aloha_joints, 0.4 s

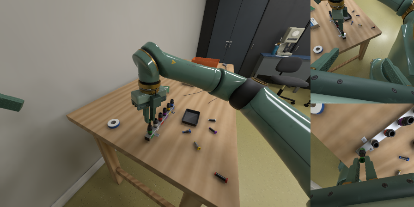R joints 113 27 -75 95 -135 132 3, 562 -110 906, 1 2 -100, 28 -96 -1, 14. L joints 92 44 -17 124 -99 118 -42, 406 143 1082, 5 -77 -64, -100 -1 -6, 110. Torso joints 136. Camera 252 -28 1184, 79 -27 -55, -32 -95 0
[1.613, 0.761, -0.294, 2.168, -1.733, 2.052, -0.737, 1.00, 1.967, 0.478, -1.310, 1.656, -2.353, 2.310, 0.057, 0.13, 0.136]

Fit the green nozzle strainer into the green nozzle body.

[1.613, 0.761, -0.294, 2.168, -1.733, 2.052, -0.737, 1.00, 1.945, 0.479, -1.312, 1.664, -2.360, 2.291, 0.071, 0.11, 0.136]
